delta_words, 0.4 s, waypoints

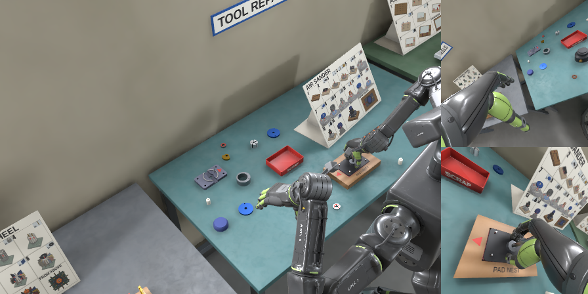R 408 1359 1279, 2 100 1, -33 0 94, 36, tips 15 21 125, 23 72 125, 6 72 125, -10 40 66, -21 39 59. L 80 1018 782, 0 100 0, 72 0 -70, 96, tips 15 12 123, 21 -106 124, 4 -106 125, -13 -107 122, -28 -104 102. Base. Camera 2266, -7 69 72, 100 10 0

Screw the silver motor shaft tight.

R right 1 away 3 ccw 20 tipleft 1 open 1t500499500m500500500r500500500l500500500 L right 1 away 1 tipaway 0 B500500500
